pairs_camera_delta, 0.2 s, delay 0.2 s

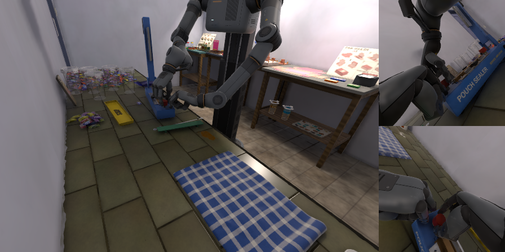R -121 -118 820, -4 87 50, -58 39 -72, 14, tips 17 26 124, 25 68 125, 6 44 75, -13 40 67. L -84 -90 817, -73 53 43, 67 69 27, 0, tips 24 -44 81, 24 -49 125, 6 -44 75, -13 -41 67. Base. Camera 395, 4 -86 -50

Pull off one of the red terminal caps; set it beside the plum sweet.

R: position x=-1 y=-10 z=-6 rotation rx=+0.1 ry=+0.0 rz=+0.0 grip=-14 thumb thumb_x=+4 thumb_y=+38 thumb_z=-16 index index_x=-3 index_y=-38 index_z=-19 middle middle_x=+0 middle_y=+0 middle_z=-3 ring ring_x=+0 ring_y=+0 ring_z=-3 | L: position x=-1 y=+4 z=+3 rotation rx=-0.1 ry=+0.2 rz=-0.4 thumb thumb_x=+0 thumb_y=+0 thumb_z=+0 index index_x=+0 index_y=+4 index_z=-1 middle middle_x=+0 middle_y=+0 middle_z=+1 ring ring_x=+0 ring_y=+0 ring_z=+0 | base forward=+0 left=+0 turn_left=+0.0
